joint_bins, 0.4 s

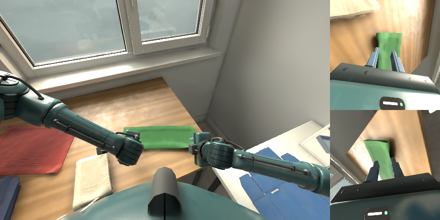R joints 36 45 -75 122 12 -69 -14, 418 -115 826, 60 17 -78, -79 -2 -61, 34. L joints 85 24 -128 118 35 -83 17, 417 144 832, 56 24 -79, 83 -17 53, 34. Torso joints 422. Base. Head 0 46. Camera 110 0 1351, 70 0 -72, 0 -100 0

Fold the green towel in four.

145 135 140 137 172 113 118 91 157 140 133 131 173 164 60 85 127 128 128 128 128 128
